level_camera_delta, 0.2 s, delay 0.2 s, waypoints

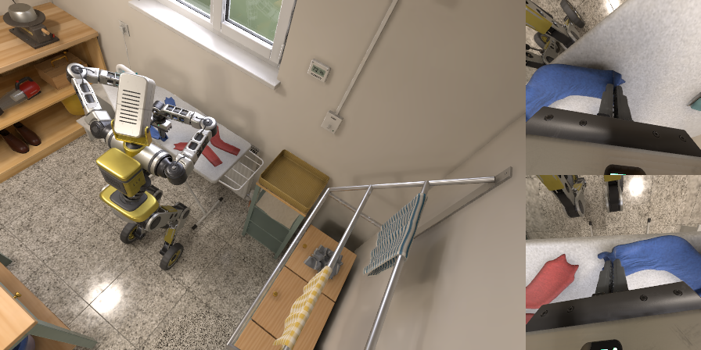R -363 1278 1135, 0 100 0, -92 0 40, 4. L -490 1278 1289, 0 100 0, -18 0 98, 4. Base. Camera 2195, 14 80 58, 98 -18 0

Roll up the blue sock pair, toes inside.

R504500497500501500502 L505500501500501500502 B501500502
